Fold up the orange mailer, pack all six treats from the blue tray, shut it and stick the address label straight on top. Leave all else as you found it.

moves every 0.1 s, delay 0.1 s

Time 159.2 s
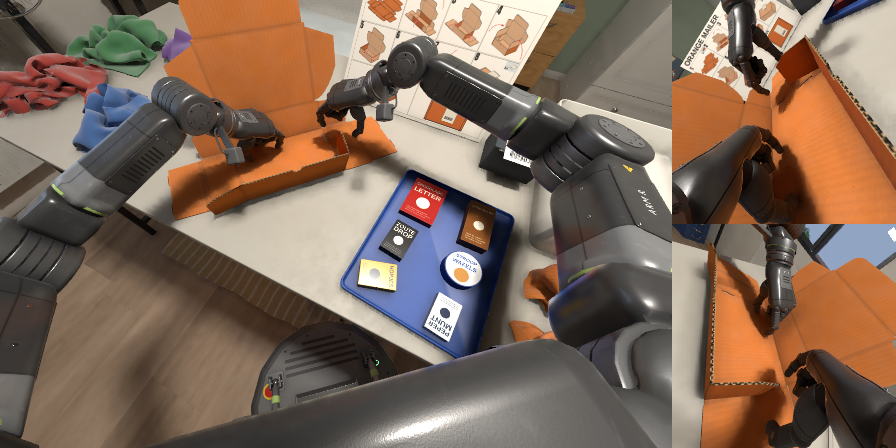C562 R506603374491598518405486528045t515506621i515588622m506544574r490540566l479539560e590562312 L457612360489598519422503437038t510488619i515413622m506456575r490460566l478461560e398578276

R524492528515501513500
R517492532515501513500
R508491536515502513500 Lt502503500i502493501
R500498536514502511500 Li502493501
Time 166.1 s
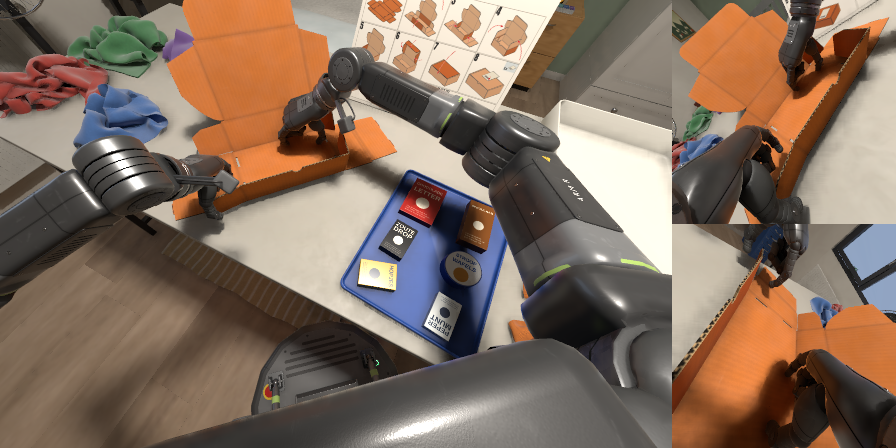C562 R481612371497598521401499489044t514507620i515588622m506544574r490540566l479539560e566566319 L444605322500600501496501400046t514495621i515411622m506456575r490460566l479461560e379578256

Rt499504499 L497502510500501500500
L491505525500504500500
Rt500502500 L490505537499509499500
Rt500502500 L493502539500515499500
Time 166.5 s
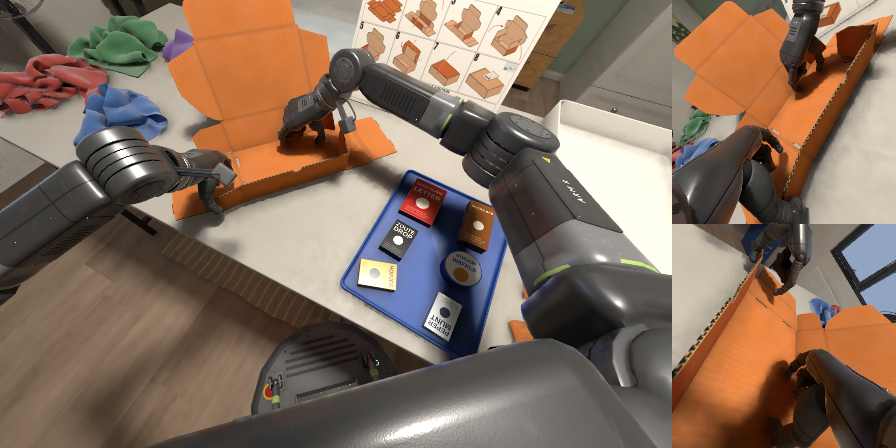C562 R481613371495598521401497489041t512510619i515588622m506544574r490540566l479539560e567567319 L442607328500600500492500400046t514495621i515411622m506456575r490460566l479461560e379578256

Rt500502500 L502499536501518500500
Ri501503501 L511498534501520500500
L521498530500520500500
L529497524500520500500
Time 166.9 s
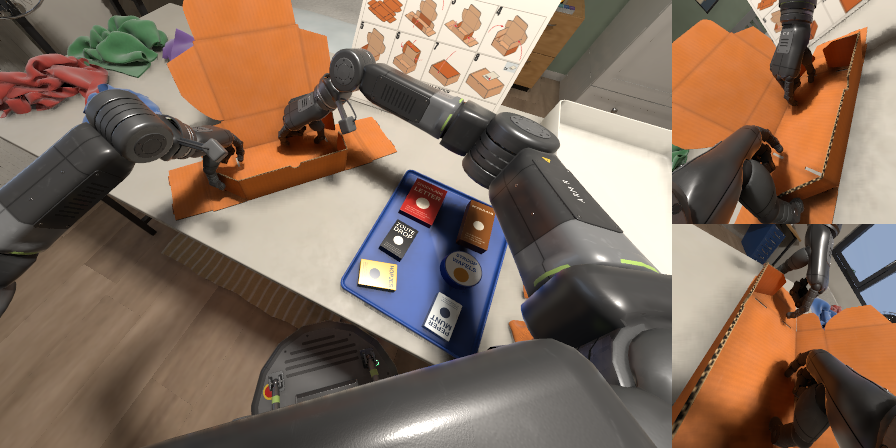C562 R481612371495598521401497489039t512511619i515587622m506544574r490540566l479539560e567567319 L444606342500600500467500406047t514495622i515411622m506456575r490460566l479461560e383577262

L537497515501519500500t500498499
L543497507501519500500t500498499
L544499496500518500500
Rt500499500i501504501 L542501486500516499500t499499499e514501512
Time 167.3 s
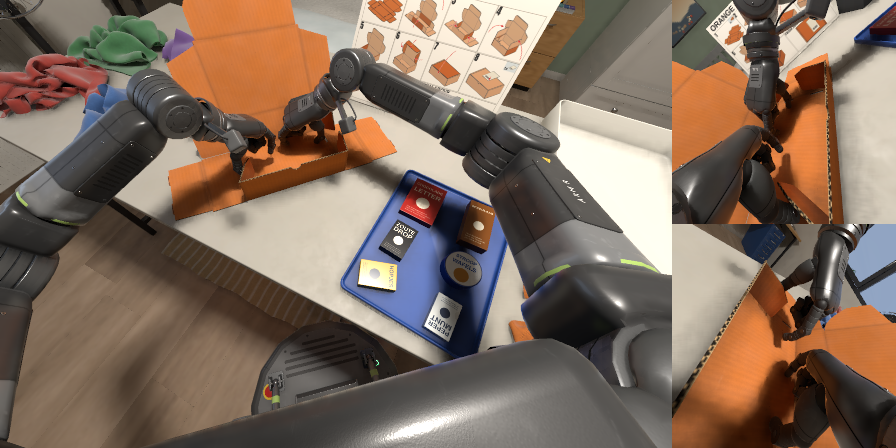C562 R481613371495598521401497489039t512511619i515587622m506544574r490540566l479539560e567567319 L458606348500600500445500417046t514494621i515411622m506456575r490460566l479461560e392576272

L532503483500512499500t500499499
L516502490t500498499
Lt499497500
Lt499496500
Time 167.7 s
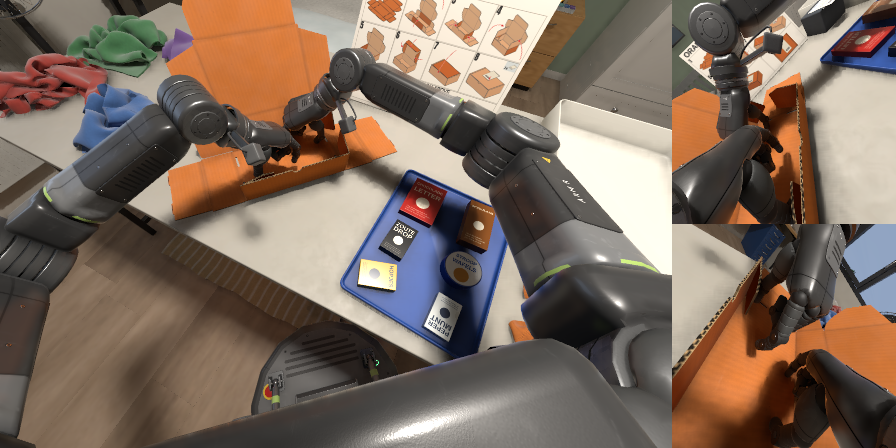C562 R481612370495598521401497488040t512511619i515587622m506544574r490540566l479539560e567567319 L471606342500600500431500427044t512493620i515411622m506456575r490460566l479461560e396577276

L488498505500496500500
Ri501505501 L468494513500490500500t500498500
L451492516502486501500t500499500
L444494511506485502500t502502501
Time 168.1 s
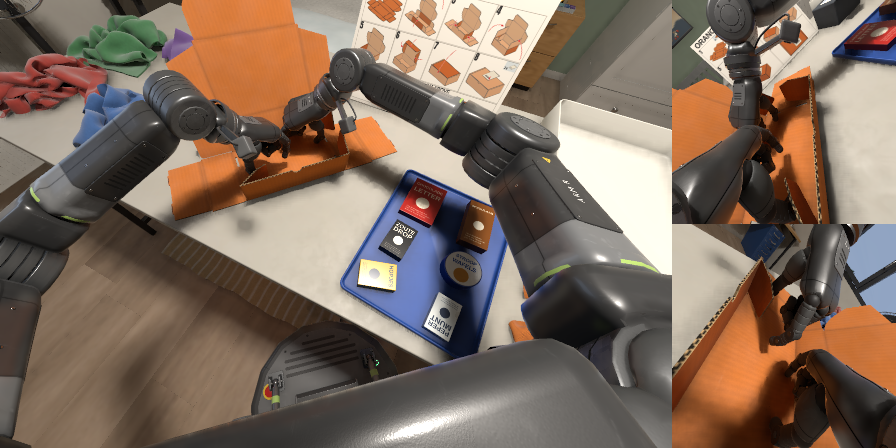C562 R481612370495598521401497488040t512511619i515587622m506544574r490540566l479539560e567567319 L463605346500600500438500421040t511489620i515411622m506456575r490460566l479461560e394576275

L444496505509487503500t503505501
L445498501512489503500t503505501
L449497499515492503500t502503501
Ri500506501 L455496496517496503500t502501500
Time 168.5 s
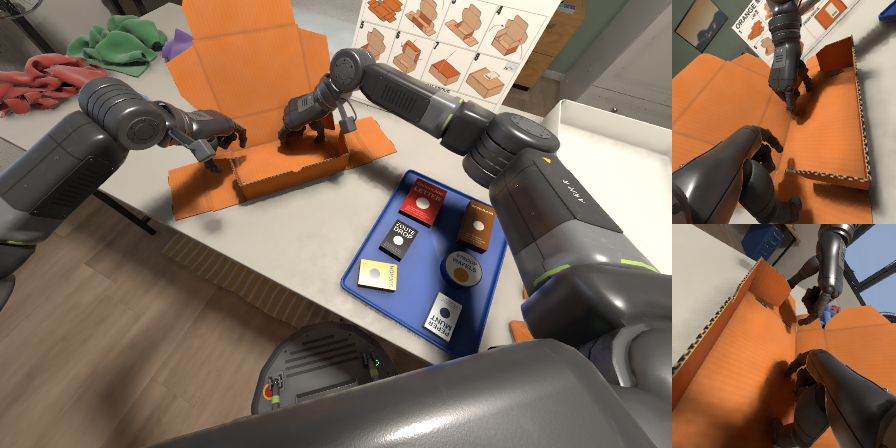C562 R481612370495598521401497488040t512511619i515587622m506544574r490540566l479539560e567567319 L440603348495599514453510413045t514494621i515411622m506456575r490460566l479461560e384576264

L460493498519498502500e476498460
L463492503520499502500
L466492512520499502500
Ri501507501 L469492521519498502500
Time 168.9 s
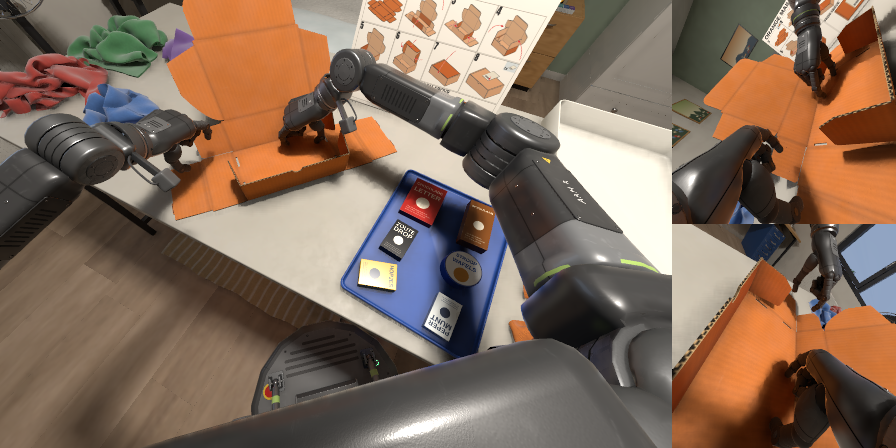C562 R481612371495598521401497488040t511511619i515587622m506544574r490540566l479539560e567567319 L425600349492593537455530416045t515494621i515411622m506456575r490460566l479461560e374576248

L476502524516498503500t499500500
L484518523511499505500
L498524508504500505500
Ri502507500 L510515485499500503500
